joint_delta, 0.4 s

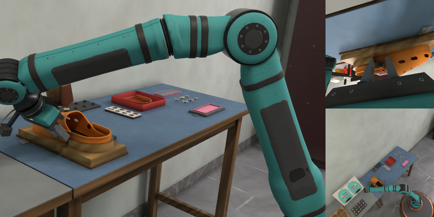R joints -50 21 89 -32 98 133, 600 455 61, 13 -66 -74, 98 19 0, 30. Base. Camera -260 946 442, 67 -69 -28, -69 -72 9

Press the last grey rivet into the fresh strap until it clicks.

R490426534508409351500 B500500500
